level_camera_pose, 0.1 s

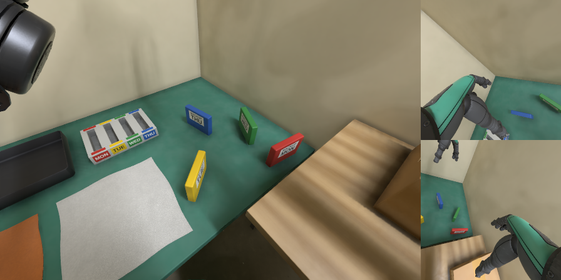R 266 -30 184, 0 100 0, 10 0 99, 96, tips 15 -12 123, 21 106 124, 4 106 125, -13 107 122, -28 104 102. L -31 24 470, 0 100 0, -9 0 -100, 96, tips 15 12 123, 24 -105 124, 6 -106 125, -10 -40 66, -21 -39 59. Base. Head 6 38. Camera 1282, -1 72 70, 100 1 0
R566493296500600500510500599096t500500500i500500500m500500500r500500500l500500500 L492506368500600500491500400096t500500500i500500500m500500500r500500500l500500500 B500500500 E500500

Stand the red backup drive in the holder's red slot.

L499512364504600499496499400084t500489501i500514501m500511500 E500499
